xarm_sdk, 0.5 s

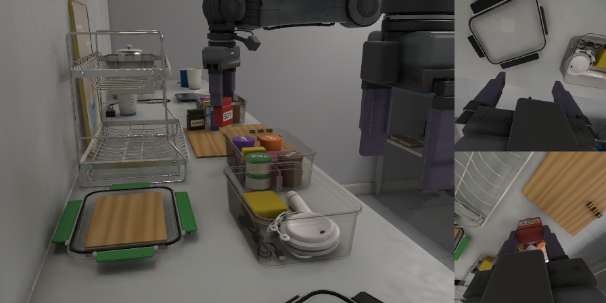R 476 -207 158, 0 0 -100, -65 -76 1, 49. L 419 409 197, 0 0 -100, 0 -100 0, 94. Base. Camera 674 758 324, -20 -93 -29, -98 21 0
right.set_servo_cartesian([475.8, -206.5, 157.7, 179.6, 0.1, -40.5])
right.set_gripper_position(447)
left.set_servo_cartesian([418.7, 409.3, 197.0, -180.0, 0.0, 0.0])
left.set_gripper_position(850)
base.move(0.0, 0.0, 0.0)

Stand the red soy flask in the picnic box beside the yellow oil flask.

right.set_servo_cartesian([450.7, -144.8, 157.5, 179.8, -0.1, -70.3])
right.set_gripper_position(394)
left.set_servo_cartesian([418.8, 409.3, 197.1, -180.0, 0.0, 0.0])
